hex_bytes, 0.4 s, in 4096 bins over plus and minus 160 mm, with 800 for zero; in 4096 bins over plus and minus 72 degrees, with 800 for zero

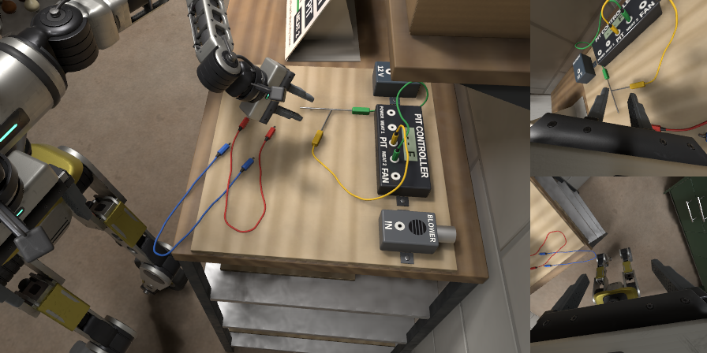R -274 473 217, 0 100 0, -45 0 -89, 110. L 44 690 627, 71 68 18, -52 69 -51, 34. Base. Camera 1667, -4 83 55, 100 4 0

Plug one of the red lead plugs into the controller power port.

8008008008008008000005F691761E73A6F0B05AFD800800800
